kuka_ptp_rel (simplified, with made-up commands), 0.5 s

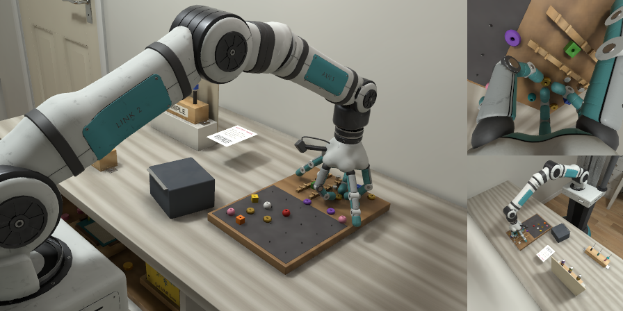R joints 5 59 59 0 62 15, 756 -62 25, 0 0 -100, 94 -34 0, 21, tips 0 -19 132, 112 -36 130, 11 15 132, -11 15 133, -113 -37 129. Torso joints 615. Base. Camera -110 -565 622, 64 62 -46, 71 -70 3

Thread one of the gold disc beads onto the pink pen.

PTP_REL {A1 0.03, A2 0.17, A3 -0.15, A4 0.00, A5 -0.02, A6 -0.03}
GRIP(13.1)
SET_thumb({thumb_x 0.0, thumb_y 3.7, thumb_z 1.1})
SET_middle({middle_x -3.3, middle_y -3.8, middle_z 0.6})
SET_ring({ring_x 2.8, ring_y -3.8, ring_z 0.1})
